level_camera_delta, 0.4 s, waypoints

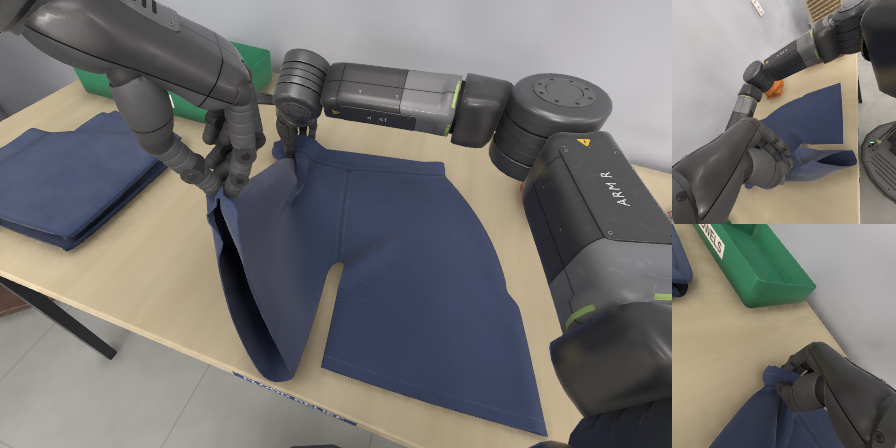R -61 427 534, 0 100 0, -17 0 99, 0, tips 16 46 121, 21 59 126, 3 57 124, -12 54 122, -28 55 109. L -83 188 194, 0 100 -1, -94 0 -35, 0, tips 17 -45 122, 21 -59 126, 4 -53 124, -12 -49 122, -28 -51 109. Base. Head -26 41. Camera 447, 6 77 63, 100 -8 0

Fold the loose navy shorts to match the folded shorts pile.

R512448508500503500500t503520490i499481492m501495497r500499500l501499500 L500500500t502477488i499520492m500506497r500500500l500500500 B500500500
